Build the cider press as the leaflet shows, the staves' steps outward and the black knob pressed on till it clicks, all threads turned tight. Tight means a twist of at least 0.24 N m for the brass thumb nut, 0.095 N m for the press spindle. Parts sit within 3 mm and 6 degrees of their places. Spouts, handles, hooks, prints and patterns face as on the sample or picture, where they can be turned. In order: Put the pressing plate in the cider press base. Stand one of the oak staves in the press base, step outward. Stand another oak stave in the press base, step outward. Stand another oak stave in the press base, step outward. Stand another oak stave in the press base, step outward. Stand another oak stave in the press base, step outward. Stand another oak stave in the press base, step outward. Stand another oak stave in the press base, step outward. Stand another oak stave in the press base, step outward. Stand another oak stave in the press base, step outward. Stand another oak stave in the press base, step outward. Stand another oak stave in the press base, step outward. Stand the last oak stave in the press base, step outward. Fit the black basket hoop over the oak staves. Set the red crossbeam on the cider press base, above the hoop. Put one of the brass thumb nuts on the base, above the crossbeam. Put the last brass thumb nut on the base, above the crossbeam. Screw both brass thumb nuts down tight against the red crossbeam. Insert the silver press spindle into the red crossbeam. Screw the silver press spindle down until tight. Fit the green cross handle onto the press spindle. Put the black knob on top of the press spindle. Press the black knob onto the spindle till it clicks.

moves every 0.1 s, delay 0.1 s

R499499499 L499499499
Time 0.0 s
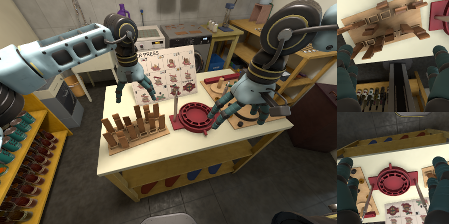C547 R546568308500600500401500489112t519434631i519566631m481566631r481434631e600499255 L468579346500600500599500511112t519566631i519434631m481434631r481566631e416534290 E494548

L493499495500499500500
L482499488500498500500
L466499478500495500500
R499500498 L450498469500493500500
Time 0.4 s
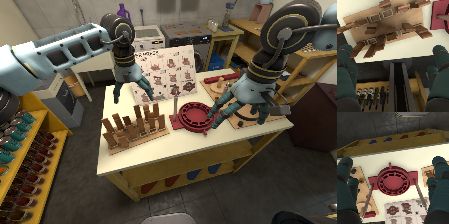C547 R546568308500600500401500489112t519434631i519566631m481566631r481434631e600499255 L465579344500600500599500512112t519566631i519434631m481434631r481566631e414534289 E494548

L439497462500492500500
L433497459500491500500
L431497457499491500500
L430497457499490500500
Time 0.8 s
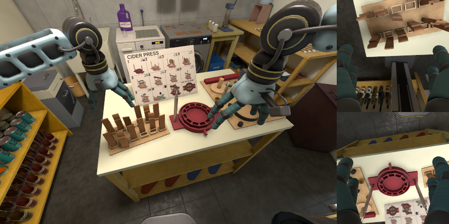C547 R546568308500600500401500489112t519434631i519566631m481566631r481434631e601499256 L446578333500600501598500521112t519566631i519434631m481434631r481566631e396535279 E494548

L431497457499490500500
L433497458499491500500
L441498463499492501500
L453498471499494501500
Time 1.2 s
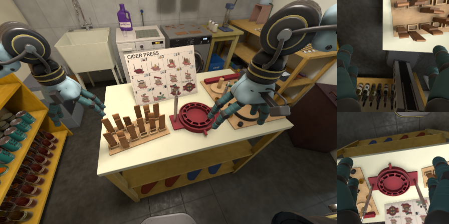C547 R546568308500600500401500489112t519434631i519566631m481566631r481434631e601499256 L424577319501600501595499531112t519566631i519434631m481434631r481566631e381538261 E494548

L470499481499496501500
L485499490
L495499495
L499499498
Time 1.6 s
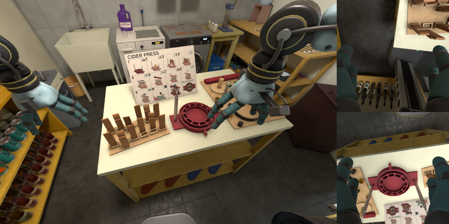C547 R546568309500600500401500489112t519434631i519566631m481566631r481434631e601499256 L414577313500600501593499536112t519566631i519434631m481434631r481566631e375541250 E494548

hold
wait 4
L501499498
hold
hold
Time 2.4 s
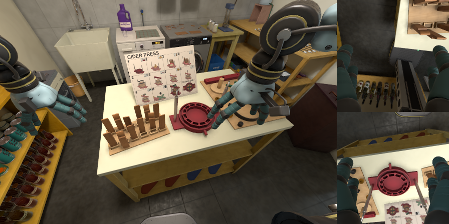C547 R546568309500600500401500489112t519434631i519566631m481566631r481434631e601499256 L414577313500600500593500536112t519566631i519434631m481434631r481566631e375541250 E494548

hold
hold
B500497502
B501489507
B503478515
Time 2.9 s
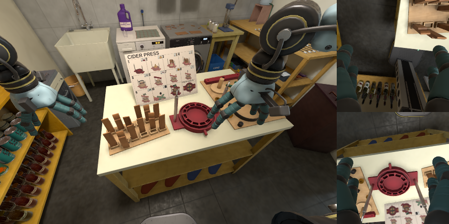C547 R546568309500600500401500489112t519434631i519566631m481566631r481434631e601499256 L414577313500600500593500536112t519566631i519434631m481434631r481566631e375541250 E494548

B504467523
B506457530
B507449536
B508442542
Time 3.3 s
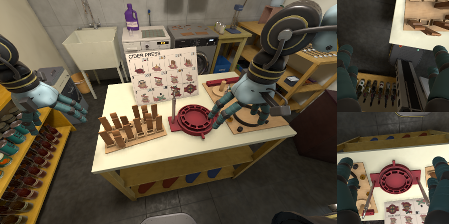C547 R547568309500600500401500489112t519434631i519566631m481566631r481434631e600499254 L415577313500600500593500536112t519566631i519434631m481434631r481566631e374541251 E494548

B509436545
B510433548
B510431548
R502500500 B510432548
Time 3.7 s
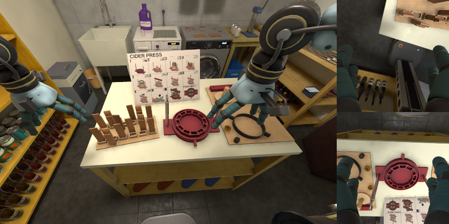C547 R546568309500600500401500489112t519434631i519566631m481566631r481434631e598499254 L414577313500600500593500536112t519566631i519434631m481434631r481566631e372541252 E494548

B510434546
B509439544
B508444540
B507452534
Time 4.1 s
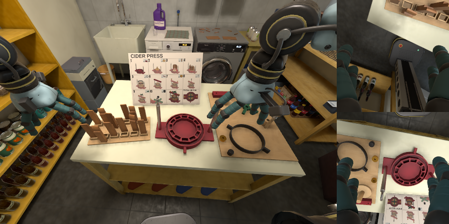C547 R546568309500600500401500489112t519434631i519566631m481566631r481434631e597499254 L414577313500600500593500536112t519566631i519434631m481434631r481566631e372541251 E494548

B505461528
B503471521
B502482513
B501492505
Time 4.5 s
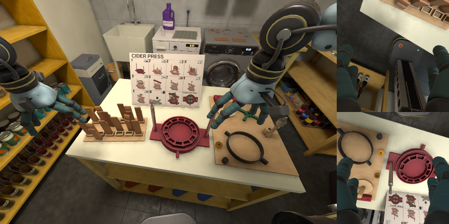C547 R546568308500600500401500489112t519434631i519566631m481566631r481434631e599499255 L413577313500600500593500536112t519566631i519434631m481434631r481566631e373541249 E494548

hold
hold
hold
hold
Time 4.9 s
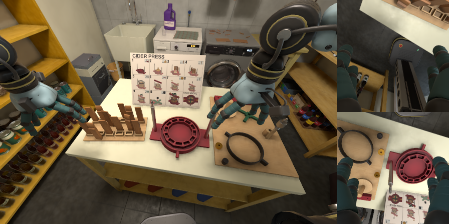C547 R546568309500600500401500489112t519434631i519566631m481566631r481434631e601499256 L414577313500600500593500536112t519566631i519434631m481434631r481566631e376541250 E494548

hold
hold
hold
hold
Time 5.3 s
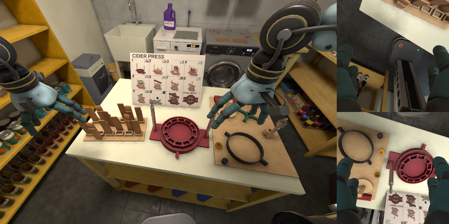C547 R546568309500600500401500489112t519434631i519566631m481566631r481434631e600499256 L414577313500600500593500536112t519566631i519434631m481434631r481566631e375541249 E494548

hold
R504497502501499501500
R513493509503498502500
R526486518506495504500e516512488
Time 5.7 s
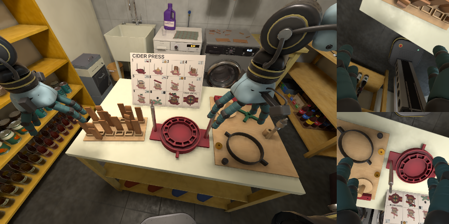C547 R547568309500600501401500489112t519434631i519566631m481566631r481434631e601499256 L414577313500600500593500536112t519566631i519434631m481434631r481566631e375541250 E494548

R542480526510492507500e525520481
R559477531513488508500e532529475
R574480533515484509500e538542475
R584490532516479508500e539554478
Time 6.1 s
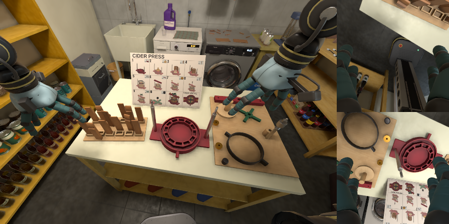C547 R561561318491599511403493479112t519434631i519566631m481566631r481434631e608505250 L414577313500600500593500536112t519566631i519434631m481434631r481566631e375541249 E494548

R587505531516473507500e538566485
R582524530515467505500e532573498
R567543530513460503500e524577513
R545559533511453499500e515578531
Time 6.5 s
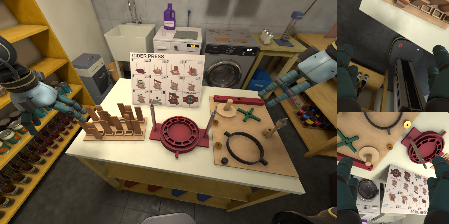C547 R587563329476594523415490449112t519434631i519566631m481566631r481434631e621526245 L414577313500600500593500536112t519566631i519434631m481434631r481566631e375541250 E494548

R518569537510445496500e503574546
R493569541509439492500e491566559
R474563543508435488500e480547566
R462549543508433484500e471529569
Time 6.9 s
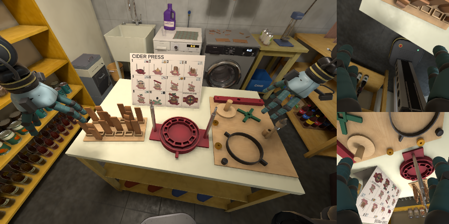C547 R594585341466593514460500408112t519434631i519566631m481566631r481434631e623550257 L414577313500600500593500536112t519566631i519434631m481434631r481566631e374541249 E494548

R457533541508435480500e466512566
R459518537507439479500e463499561
R466507532506446479500e464491552
R474498526504455480500e468487540
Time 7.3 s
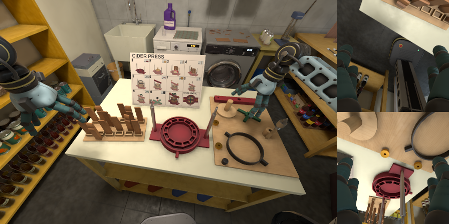C547 R582596354480598501532507406112t519434631i519566631m481566631r481434631e614557278 L414577313500600500593500536112t519566631i519434631m481434631r481566631e375541249 E494548

R482494520503466483500e474485530
R489493513502477487500
R495495507
R498497502
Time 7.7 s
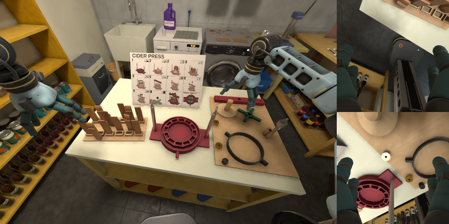C547 R576595360498600499566500425112t519434631i519566631m481566631r481434631e605552289 L414577313500600500593500536112t519566631i519434631m481434631r481566631e375541249 E494548

R500499499501499499500
hold
hold
hold
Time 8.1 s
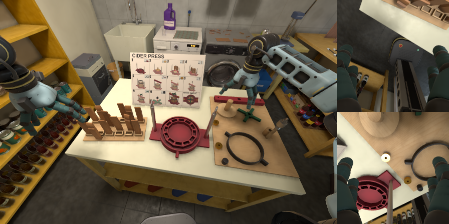C547 R576594361500600500568500426112t519434631i519566631m481566631r481434631e604552290 L414577313500600500593500536112t519566631i519434631m481434631r481566631e375541249 E494548

hold
hold
R500499498
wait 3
R503508508t500508500i500492500m500492500r500508500
R506519519t500512500i500488500m500488500r500512500
R510534533t500511500i500489500m500489500r500511500
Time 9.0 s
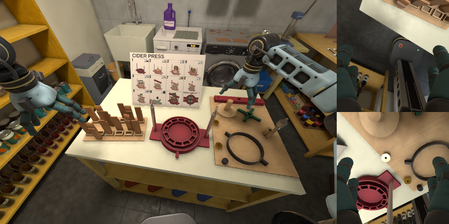C547 R576595361500600500567500426112t519436631i519564631m481564631r481436631e604552290 L414577313500600500593500536112t519566631i519434631m481434631r481566631e375541249 E494548

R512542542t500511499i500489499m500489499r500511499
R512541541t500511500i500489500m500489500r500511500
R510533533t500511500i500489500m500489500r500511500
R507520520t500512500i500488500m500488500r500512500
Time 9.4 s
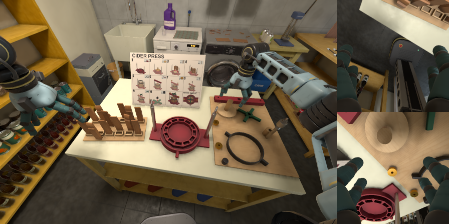C547 R580607373499600499567500426083t519451631i519550631m481550631r481450631e593555298 L414577313500600500593500536112t519566631i519434631m481434631r481566631e375541249 E494548

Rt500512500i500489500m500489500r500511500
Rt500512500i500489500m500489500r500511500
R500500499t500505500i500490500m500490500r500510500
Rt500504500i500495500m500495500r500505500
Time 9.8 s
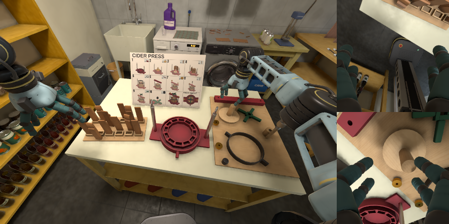C547 R581612378500600499567500426055t519466631i519537631m481537631r481463631e586556302 L414577312500600500593500536112t519566631i519434631m481434631r481566631e375541249 E494548

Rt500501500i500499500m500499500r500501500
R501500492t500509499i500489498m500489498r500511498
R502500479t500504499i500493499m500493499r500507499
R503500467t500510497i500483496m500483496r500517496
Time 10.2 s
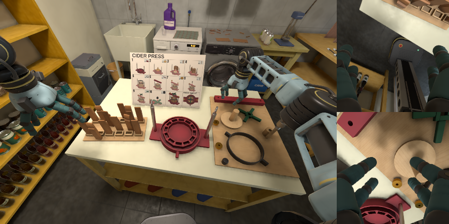C547 R581612378500600500567500426045t519470631i519531631m481531631r481469631e587556301 L414577313500600500593500536112t519566631i519434631m481434631r481566631e375541249 E494548

R504500461t500496501i500503501m500503501r500497501
R504500466t500495501i500506501m500506501r500494501
hold
R500500490
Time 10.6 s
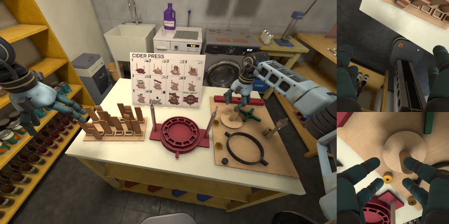C547 R582612368501600501567500426037t519472631i519525631m481525631r481475631e600557293 L414577313500600500593500536112t519566631i519434631m481434631r481566631e375541249 E494548

hold
hold
hold
hold
